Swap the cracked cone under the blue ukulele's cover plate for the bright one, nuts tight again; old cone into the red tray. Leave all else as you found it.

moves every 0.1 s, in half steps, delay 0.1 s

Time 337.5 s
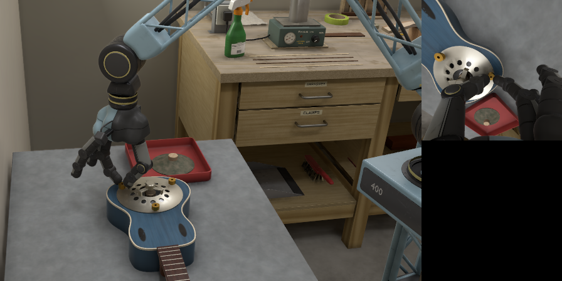C528 R465676532500600500413500550005t500484674i530601673m500512677r470600673e554534515

R502506501499594498500
R499506498500596500500
R499506498500596500500
R500506500500596500500
R500506500499596498500
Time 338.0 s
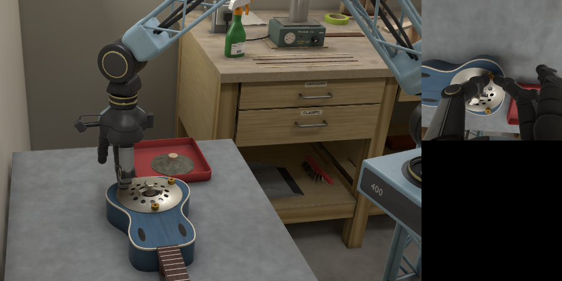C528 R465676531500600500480500598005t500484674i530600674m500512677r470600673e553535506

R500506500499596498500
R498506501502594499500
R498506501502584499500t500503500m500497499
R499506502500570500500
R499508502500542500500t500502500
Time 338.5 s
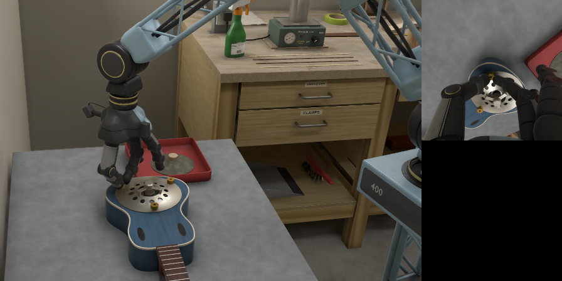C528 R465675531500600500558500581004t500485674i530600674m500512677r470600673e552538495

R501508502t500502500m500496499
hold
hold
R501506502t500501500i500503498m500497499r500502499
R500504500t500497501i500512493m500502500r500511494
Rt500493501i500516490m500507501r500516490
